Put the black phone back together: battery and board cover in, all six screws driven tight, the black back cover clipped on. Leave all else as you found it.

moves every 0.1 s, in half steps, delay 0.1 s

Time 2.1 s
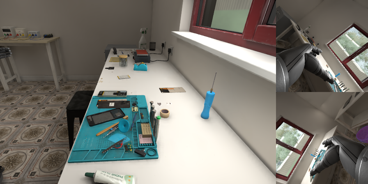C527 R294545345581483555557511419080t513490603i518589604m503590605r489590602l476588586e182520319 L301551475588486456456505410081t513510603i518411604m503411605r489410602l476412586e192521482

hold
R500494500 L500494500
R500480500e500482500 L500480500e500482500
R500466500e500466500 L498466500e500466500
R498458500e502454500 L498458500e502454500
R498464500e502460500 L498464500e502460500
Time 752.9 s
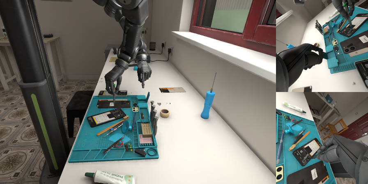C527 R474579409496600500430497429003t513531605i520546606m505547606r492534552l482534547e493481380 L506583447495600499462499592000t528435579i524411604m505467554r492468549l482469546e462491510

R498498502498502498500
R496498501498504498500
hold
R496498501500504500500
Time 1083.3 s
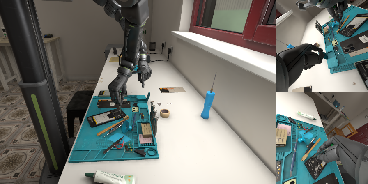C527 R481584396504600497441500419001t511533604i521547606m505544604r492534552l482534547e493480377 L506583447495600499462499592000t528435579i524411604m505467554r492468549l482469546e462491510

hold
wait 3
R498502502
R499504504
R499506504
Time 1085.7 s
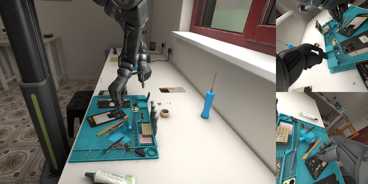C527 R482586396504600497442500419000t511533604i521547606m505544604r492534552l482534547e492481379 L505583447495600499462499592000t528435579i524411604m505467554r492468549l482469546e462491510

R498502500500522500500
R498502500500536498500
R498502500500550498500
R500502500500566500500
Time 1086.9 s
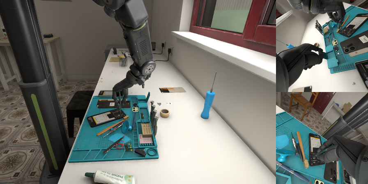C527 R482586396499600495402500521000t511533604i520547606m505544604r492534552l482534547e484482362 L505583447495600499462499592000t528435579i524411604m505467554r492468549l482469546e462491510

R500500498500596498500
R500502498500594498500
R498500498500592500500
R496502497500590500500
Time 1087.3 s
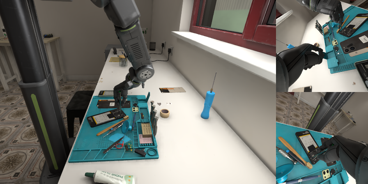C527 R482586396497600496426500567000t511533604i520547606m505544604r492534552l482534547e477481353 L505583447495600499462499592000t528435579i524411604m505467554r492468549l482469546e462491510

R496500497500586500500
R498500498500582500500
R498500500500578500500
R498500500500576500500
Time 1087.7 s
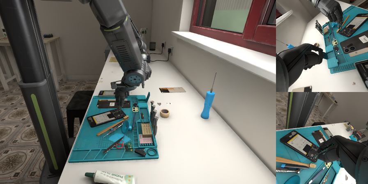C527 R482586396495600498463500593000t511533604i520547606m505544604r492534552l482534547e471480347 L505583447495600499462499592000t528435579i524411604m505467554r492468549l482469546e462491510

R496500499500570498500
R496500499500566498500
R496500497500562498500
R496502499500558500500
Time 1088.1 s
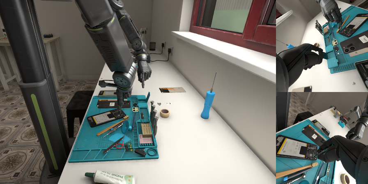C527 R482586395495600499500501600000t511532604i520547606m505544604r492534552l482534547e465479342 L505583447495600499462499592000t528435579i524411604m505467554r492468549l482469546e462491510

R496502499500554500500
R496500501500552500500
R496500501500550500500
R496500499500548498500
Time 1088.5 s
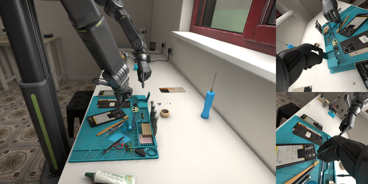C527 R482586395495600501529501596000t511532604i520547606m505544604r492534552l482534547e460479339 L505583447495600499462499592000t528435579i524411604m505467554r492468549l482469546e462491510

R496502501500546498500
R496502499500544498500
R498500500500544500500
R498500500500544500500
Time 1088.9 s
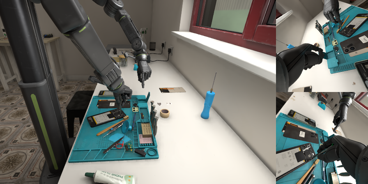C527 R482586395496600502552500586000t511532604i520547606m505544604r492534552l482534547e453481337 L505583447495600499462499592000t528435579i524411604m505467554r492468549l482469546e462491510

R498500502500548500500
R496502501500550500500
R496502501500556500500
R496500499500560498500
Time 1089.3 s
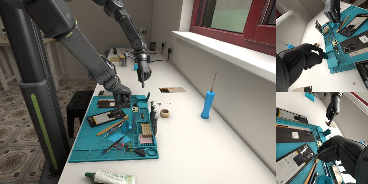C527 R482586395496600503573501569000t511532604i520547606m505544604r492534552l482534547e446484336 L505583447495600499462499592000t528435579i524411604m505467554r492468549l482469546e462491510

R496500501500566498500
R496500499500572498500
R496502501500572500500
R496502501500568500500
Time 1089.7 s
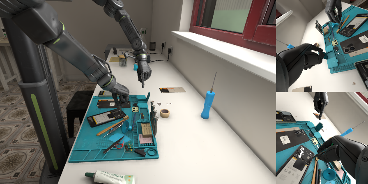C527 R482586395498600505593500538000t511532604i520547606m505544604r492534552l482534547e437489337 L505583447495600499462499592000t528435579i524411604m505467554r492468549l482469546e462491510

R496500501498558500500
R496500499498544500500
R496500499498530498500
hold
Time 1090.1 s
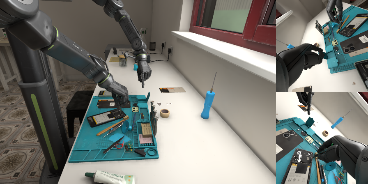C527 R481586395499600505599501511001t511532604i520547606m505544604r492534552l482534547e432493339 L505583447495600499462499592000t528435579i524411604m505467554r492468549l482469546e462491510

hold
hold
hold
hold
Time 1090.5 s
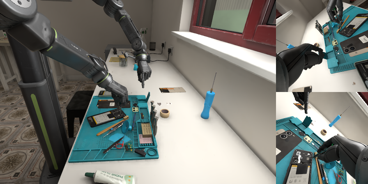C527 R481586395500600505600500508001t511532604i520547606m505544604r492534552l482534547e431494340 L505583447495600499462499592000t528435579i524411604m505467554r492468549l482469546e462491510

R498498502
R498494502
R498490502
R498486502500498500500
R498488502500482500500
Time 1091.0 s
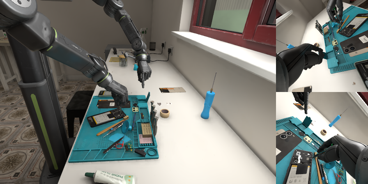C527 R481585395500600505600500508001t511532604i520547606m505544604r492534552l482534547e431493339 L505583447495600499462499592000t528435579i524411604m505467554r492468549l482469546e462491510

R498492502500464500500
R498496500500448500500
R498498500500438500500
R500498500500430500500
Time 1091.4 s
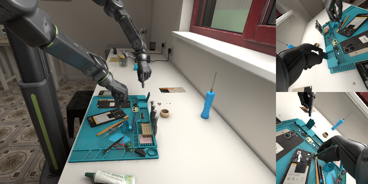C527 R481584395499600504596500527001t511532604i520547606m505544604r492534552l482534547e435489337 L505583447495600499462499592000t528435579i524411604m505467554r492468549l482469546e462491510

R500498500500424500500
R500498500500414502500
R500498502500406502500
R500498502502402502500
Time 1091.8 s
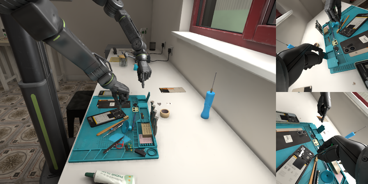C527 R481585396496600503576501565001t511532604i520547606m505544604r492534552l482534547e445484335 L505583447495600499462499592000t528435579i524411604m505467554r492468549l482469546e462491510

R500496500502402500500
R500496498502396500500
R501496496500384500500e618464549
R501498494498370500500
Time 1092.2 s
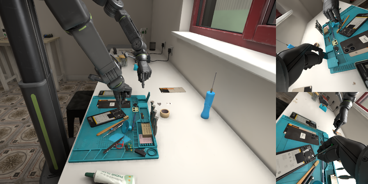C527 R481585397495600502529499596001t511532604i520547606m505544604r492534552l482534547e463477340 L506583447495600499462499592000t528435579i524411604m505467554r492468549l482469546e462491510

R501498494496360499500
R501498494494354501500
R501498496494352499500
R500498498494352499500e572508584
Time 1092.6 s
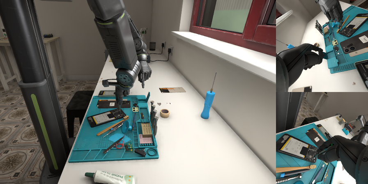C527 R481584396496600499455500589001t511532604i520547606m505544604r492534552l482534547e478476351 L505583446495600499462499592000t528435579i524411604m505467554r492468549l482469546e462491511

R500498500496354499500e556516580
R500500502496360499500
R499500504498366500500e536522568
R499500504498374500500
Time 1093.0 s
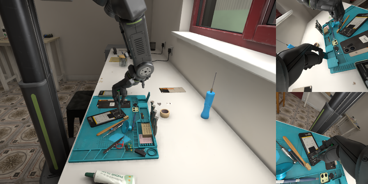C527 R481584395500600496405501530001t511532604i520547606m505544604r492534552l482534547e486478362 L506583447495600499462499592000t528435579i524411604m505467554r492468549l482469546e462491510

R497498504498384498500e519520549
R497498504498394498500
R497498506498404498500
R497500504498412498500
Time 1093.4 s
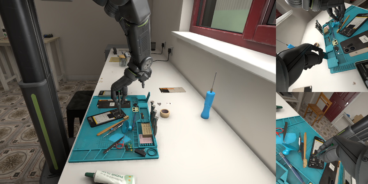C527 R481584395503600496405502468001t511532604i520547606m505544604r492534552l482534547e489480369 L506583447495600499462499592000t528435579i524411604m505467554r492468549l482469546e462491510

R497500504500422500500
R497500504500430500500
R497498504500436500500
R496498501500450498500
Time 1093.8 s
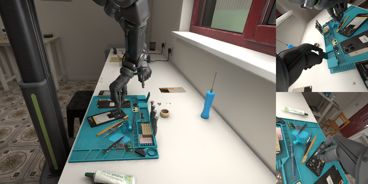C527 R481585396504600498428502431001t511532604i520547606m505544604r492534552l482534547e492480375 L506583447495600499462499592000t528435579i524411604m505467554r492468549l482469546e462491510

R498498502500468498500
hold
hold
hold
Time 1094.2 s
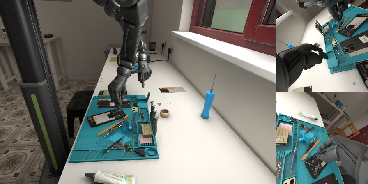C527 R481585396506600499442502419001t511532604i520547606m505544604r492534552l482534547e492480376 L505583447495600499462499592000t528435579i524411604m505467554r492468549l482469546e462491510

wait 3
R498502502
R498504502
R498506502
R498508502
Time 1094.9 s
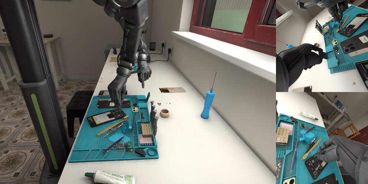C527 R481585396506600499442502419001t511532604i520547606m505544604r492534552l482534547e492480377 L506583447495600499462499592000t528435579i524411604m505467554r492468549l482469546e462491510

hold
hold
hold
hold
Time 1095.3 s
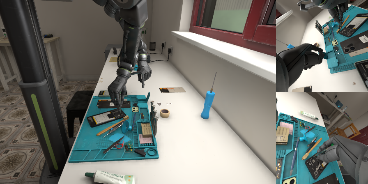C527 R481586396506600499442502419001t511532604i520547606m505544604r492534552l482534547e492481377 L506583447495600499462499592000t528435579i524411604m505467554r492468549l482469546e462491510

hold
hold
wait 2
R498502502
hold
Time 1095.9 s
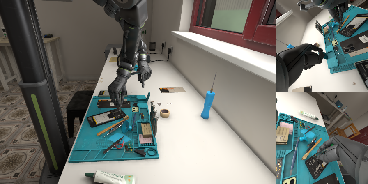C527 R481586396506600499442502419001t511532604i520547606m505544604r492534552l482534547e492481377 L505583447495600499462499592000t528435579i524411604m505467554r492468549l482469546e462491510

R498502502500502500500
R500502502500508500500
R500504502500516500500
R500504500500530500500
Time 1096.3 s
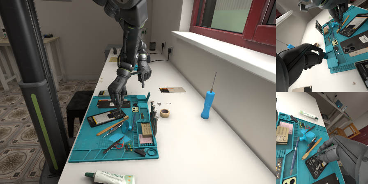C527 R481586396505600499440502420001t511533604i520547606m505544604r492534552l482534547e492481377 L505583447495600499462499592000t528435579i524411604m505467554r492468549l482469546e462491510

R498502500500542500500
R498502500500558500500
R498502500500572500500
R500502500500584500500
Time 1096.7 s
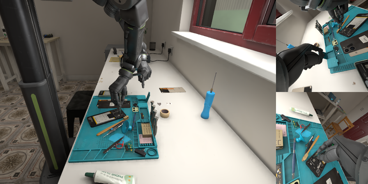C527 R482587396505600497423502436000t511533604i520547606m505544604r492534552l482534547e490482373 L505583447495600499462499592000t528435579i524411604m505467554r492468549l482469546e462491510

R500500500500592500500
R500500500500594500500
R500500500500596500500
R500500498500594500500
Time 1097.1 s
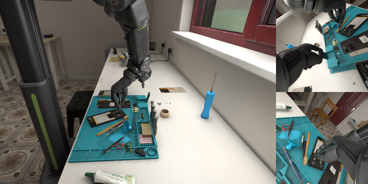C527 R482587396503600495402502480000t511532604i520547606m505544604r492534552l482534547e486482366 L505583447495600499462499592000t528435579i524411604m505467554r492468549l482469546e462491510

R500502498500592500500
R500502498500588500500
R500502498500586500500
R500500500500584500500
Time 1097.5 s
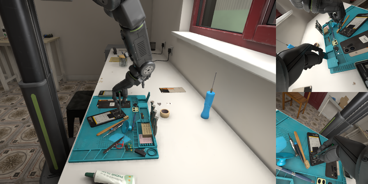C527 R482587396500600494405502530000t511532604i520547606m505544604r492534552l482534547e481482359 L505583447495600499462499592000t528435579i524411604m505467554r492468549l482469546e462491510

R500500500500584500500
R498500500500582500500
R498500498500580500500
R498500498500578498500
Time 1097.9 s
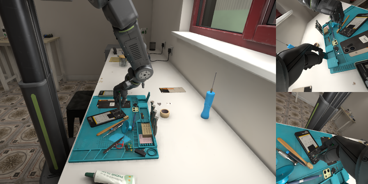C527 R482587396497600494427502569001t511532604i520547606m505544604r492534552l482534547e476481352 L505583447495600499462499592000t528435579i524411604m505467554r492468549l482469546e462491510

R498500498500576498500
R498500498500574498500
R498500500500572500500
R498500500500568500500
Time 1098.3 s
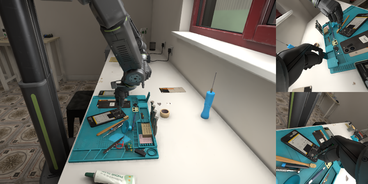C527 R482587396496600496461502592001t511532604i520547606m505544604r492534552l482534547e470480346 L505583447495600499462499592000t528435579i524411604m505467554r492468549l482469546e462491510

R496500499500564500500
R496502499500562500500
R496500499500558498500
R498500500500556498500
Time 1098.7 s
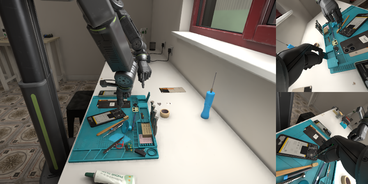C527 R482587396494600497496502600001t511532604i520547606m505544604r492534552l482534547e466479342 L505583447495600499462499592000t528435579i524411604m505467554r492468549l482469546e462491510

R496500499500554498500
R496500499500552500500
R496500499500550500500
R498500500500548500500
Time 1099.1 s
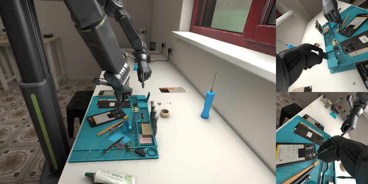C527 R482587396494600499525502597001t511532604i520547606m505544604r492534552l482534547e461479340 L505583447495600499462499592000t528435579i524411604m505467554r492468549l482469546e462491510

R498500500500548500500
R498500500500550500500
R496500499500552500500
R496500499500556498500
